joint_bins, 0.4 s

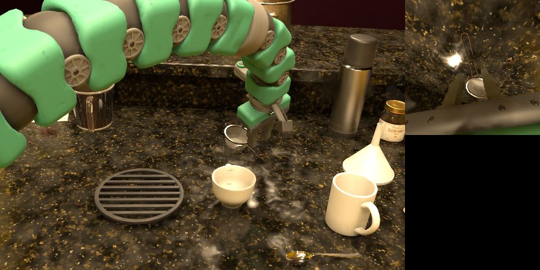R joints 20 21 14 11 4 18 -86, 676 -429 983, 39 -3 -92, -56 79 -26, 33. Torso joints 393. Camera -189 -297 1461, 88 0 -48, 2 -100 4

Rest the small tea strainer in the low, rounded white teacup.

125 133 128 125 136 127 125 67 128
